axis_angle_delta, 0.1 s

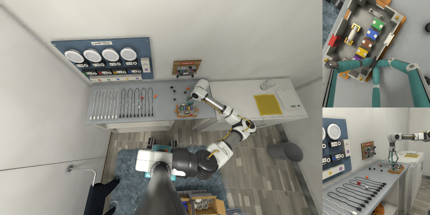R 532 -217 37, -7 7 -99, 99 16 -6, 6, tips 0 -15 199, 5 4 199, -7 4 198. Base. Camera 108 4 1041, 34 4 -94, 10 -99 0

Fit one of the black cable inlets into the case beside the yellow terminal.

position: 0.0 -0.1 0.0; rotation: -0.25 -0.16 -0.95 0.1; gripper: 0.9; thumb: 0.0 -0.1 0.0; index: 0.2 0.1 0.0; middle: -0.2 0.1 0.0
base: 0.0 0.0 0.0
